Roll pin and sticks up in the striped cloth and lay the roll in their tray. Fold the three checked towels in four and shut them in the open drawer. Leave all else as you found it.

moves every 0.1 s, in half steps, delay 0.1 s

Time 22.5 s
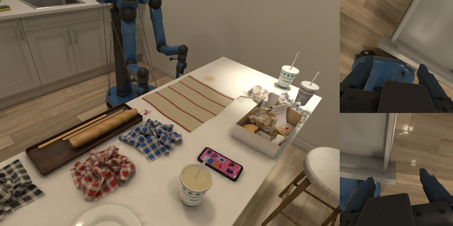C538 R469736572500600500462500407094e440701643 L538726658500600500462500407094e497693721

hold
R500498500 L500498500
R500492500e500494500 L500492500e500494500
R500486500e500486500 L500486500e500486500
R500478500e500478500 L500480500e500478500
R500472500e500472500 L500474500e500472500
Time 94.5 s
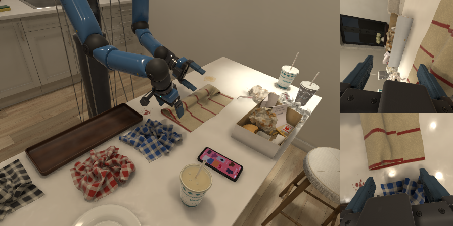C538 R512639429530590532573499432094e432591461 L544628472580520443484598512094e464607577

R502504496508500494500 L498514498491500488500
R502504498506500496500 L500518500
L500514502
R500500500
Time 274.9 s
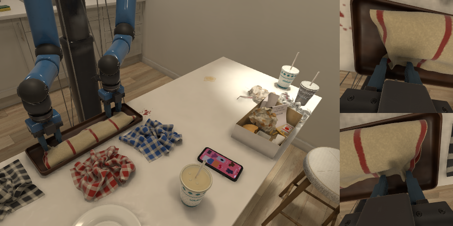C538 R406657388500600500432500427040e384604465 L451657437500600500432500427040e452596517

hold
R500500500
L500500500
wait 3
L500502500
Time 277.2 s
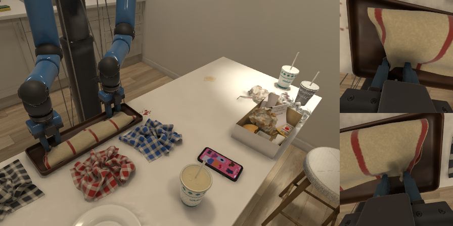C538 R406658388500600500431500427032e384604465 L450658437500600500432500427032e452596517

hold
R498504500
hold
R500504500500502500493 L500502500502500500492
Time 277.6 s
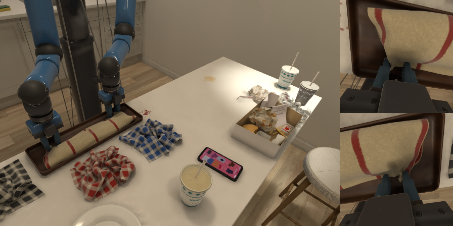C538 R406658388500600500432500427028e384604464 L450658437500600499432500427028e452596517

hold
hold
L500502500500500500503
R500504502502500500494 L500502500500500500496
L500504500
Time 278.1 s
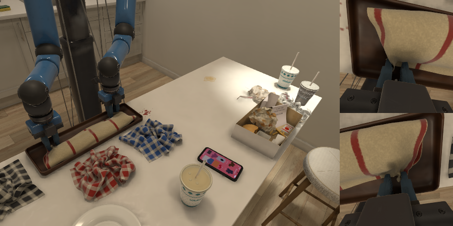C538 R406658388500600500431500427016e384604464 L450658437500600500432500427020e452596516

hold
hold
hold
L502502500
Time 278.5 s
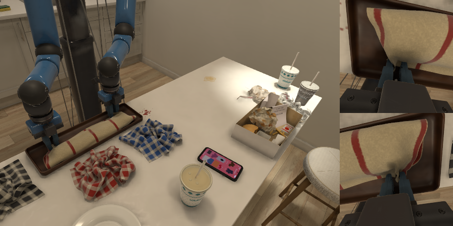C538 R406658388501600500431500427016e384604464 L450658437500600500432500427017e452596516

R498506500500500502494 L502502500500500500493
R498504500 L502504500
hold
hold
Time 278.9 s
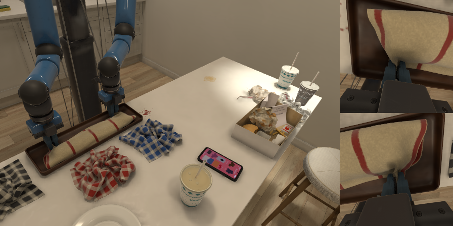C538 R406658388500600500431500427010e384604464 L450658437500600499432500427009e452596517

R500504500500500500497 L500502500502500500497
hold
R498504498500500500503 L502504502500500500503
hold
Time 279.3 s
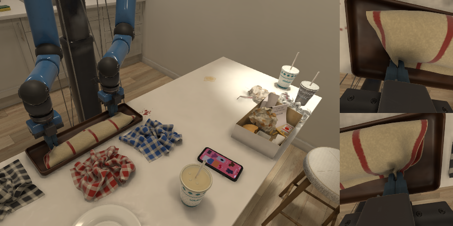C538 R406658388500600500432500427005e383604465 L450658436500600499431500427004e452596516

R498504498500500500495 L502504502502500500495
L502504502
hold
hold
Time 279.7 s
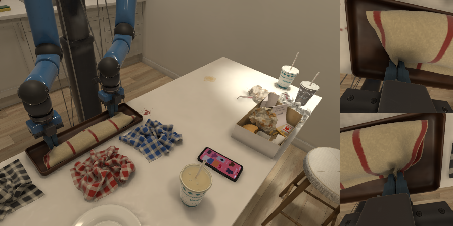C538 R406658388501600500432501427007e384604465 L450658437500600500431500427006e452596516

hold
hold
hold
hold
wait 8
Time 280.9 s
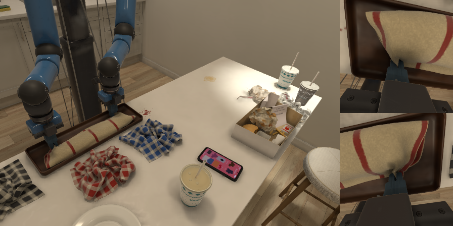C538 R406658388501600500432501427003e384604465 L450658436500600499431499427002e452596516

hold
hold
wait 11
R498496498 L504498502
R498488498 L504490502
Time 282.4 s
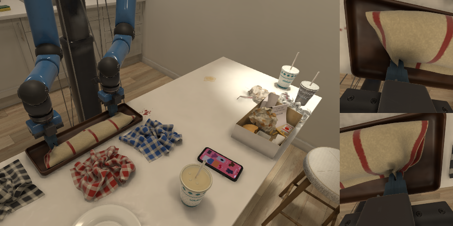C538 R406658388501600500432501427003e383604465 L450658436500600500431499427002e452596516

R500478496 L504478500
R502468494 L506470500
R504466494 L508468498
R504468492 L510470495
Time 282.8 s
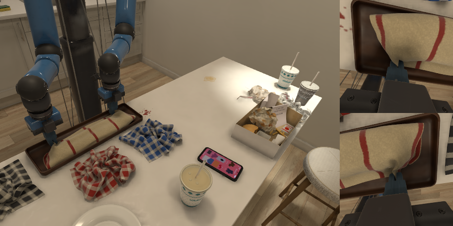C538 R407652388501600500432501427003e384604464 L451652435500600500431499427002e452595516

R505468490498500500500 L512470493500500498500
R509468487496500498500 L514470491498500496500
R511470483 L515472489
R513470483496500498500 L517472489500498496500
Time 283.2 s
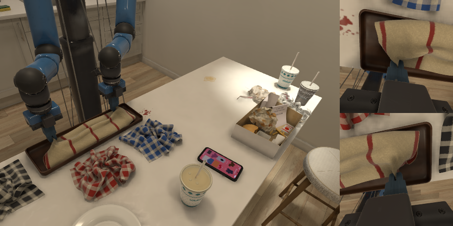C538 R409646386502600499432501427003e385604461 L453646433501600498431499427002e453594514

R515470481 L521472487498498496500
R517472479496502498500 L523472485498500496500
R519474479496502496500 L523474483498500496500
R519474477 L523474483
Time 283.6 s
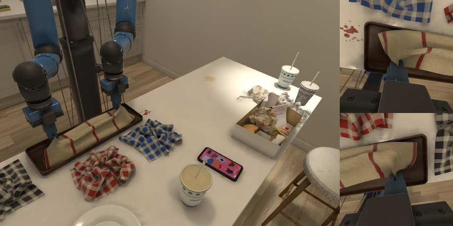C538 R413640382504600497432501427003e386603457 L457640429503600496431499427002e454593511

R517478479498500498500 L521478485500500496500
R513484485 L517486489
R505490490 L510492495
hold
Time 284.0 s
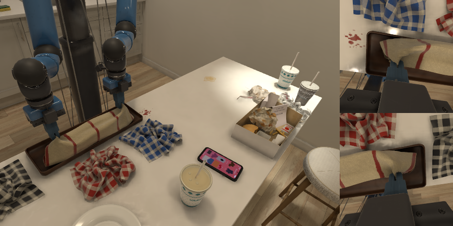C538 R416637379505600497432501427003e388602453 L460637426504600495431499427002e455591508

R498498498
hold
hold
hold
hold
